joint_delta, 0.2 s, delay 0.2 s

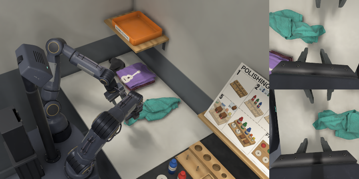R joints -10 17 11 106 -14 58 -68, 414 -98 119, 6 21 -98, 99 10 8, 46. L joints 4 25 42 110 -45 53 -26, 432 46 108, 27 -14 -95, -96 -8 -26, 43. Torso joints 400. Base. Camera -161 -943 1404, 40 57 -72, 83 -55 3

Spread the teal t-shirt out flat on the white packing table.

R525497506506497497418500 L375504410613236413772497
